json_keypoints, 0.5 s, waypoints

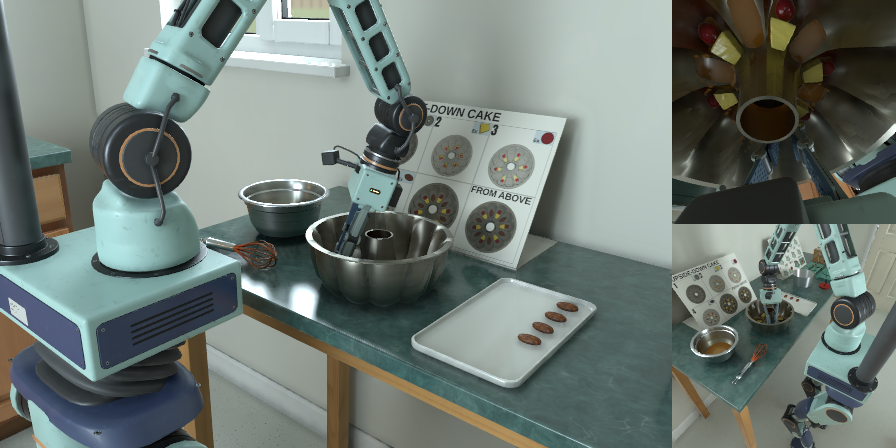R 372 -40 41, -25 24 -94, -71 -70 1, 18. Base. Camera -386 -697 473, 71 62 -34, 66 -75 0
{"arm": {"points": [401.9, -69.2, 154.0, 385.8, -26.9, 41.2, 358.7, -53.7, 41.5]}, "base": [0.0, 0.0, 0.000]}

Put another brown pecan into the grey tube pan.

{"arm": {"points": [401.4, -69.0, 150.2, 391.2, -21.8, 37.2, 353.4, -59.2, 37.5]}, "base": [0.1, -0.2, 0.000]}
